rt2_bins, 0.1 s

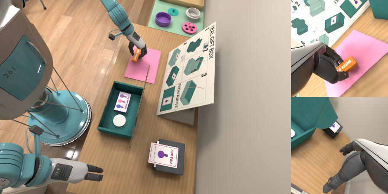R 495 -279 148, 0 0 -100, 100 0 0, 96, tips 15 -12 123, 21 106 124, 4 106 125. L 537 311 43, 0 0 -100, -100 10 0, 24, tips 16 -25 124, 21 -64 125, 4 -64 125. Base. Camera 631 -239 691, 1 43 -90, 97 21 12

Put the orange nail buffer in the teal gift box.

0 128 128 128 128 128 128 0 128 128 128 128 128 128 128 128 128 128 113 136 127 129 132 231 128 129 128 128 128 128 128 128 128 128 128 128
